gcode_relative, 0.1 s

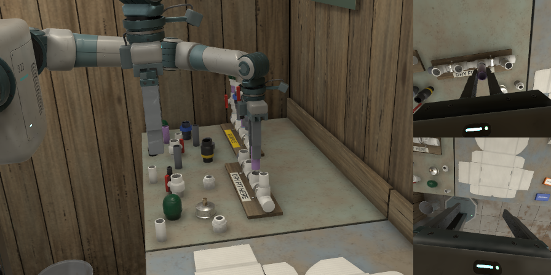R 418 -315 396, 0 0 -100, 0 -100 0, 128. L 688 146 139, -1 -1 -100, 4 -100 1, 26. Base. Camera 439 -1114 682, 8 93 -36, 99 -11 -6

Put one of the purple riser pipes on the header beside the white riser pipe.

T2 G91 G1 X0.4 Y0.4 Z-1.3 A0.0 B0.0 C0.0 S0.0
